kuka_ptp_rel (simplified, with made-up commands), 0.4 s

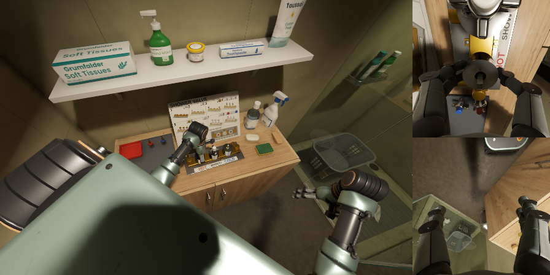R joints 11 4 103 4 -114 -89, 461 -257 1013, 0 0 -100, 0 100 0, 126, tips 0 -75 146, 12 74 147, -12 74 147. L joints 5 8 90 8 -95 50, 445 287 908, 0 0 -100, -65 -76 0, 50, tips 0 34 145, 12 -33 146, -12 -34 146. Torso joints 909. Base. Head 32 54. Camera 116 39 1661, 50 31 -81, 53 -85 0

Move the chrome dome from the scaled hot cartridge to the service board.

L: PTP_REL {A1 0.60, A2 1.34, A3 7.98, A4 1.59, A5 -8.46, A6 1.38}
L: GRIP(35.2)
